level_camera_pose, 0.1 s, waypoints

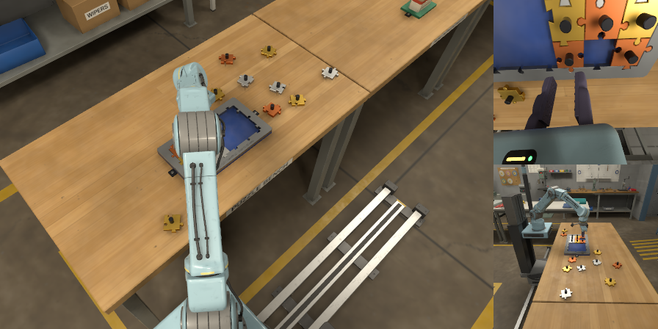R -151 972 795, 0 100 -1, -59 -1 -80, 26. Base. Camera 1060, 1 84 55, 100 -1 0
R462743449500600499441499420026 B500500500

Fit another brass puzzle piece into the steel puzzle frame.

R462743449500600500440500420026 B500482500
